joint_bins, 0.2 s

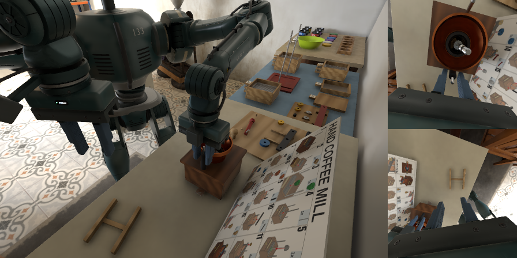R joints 108 27 -89 83 -75 102 87, 496 -118 273, 0 -1 -100, -50 -86 1, 40. L joints 108 25 -111 89 107 -78 -1, 492 103 144, -1 1 -100, 87 49 -1, 25. Torso joints 355. Base. Camera 804 -62 512, -72 32 -62, 42 91 -2

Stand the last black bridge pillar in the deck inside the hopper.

128 128 128 128 128 128 128 92 129 128 129 128 129 127 128 57 128 128 128 128
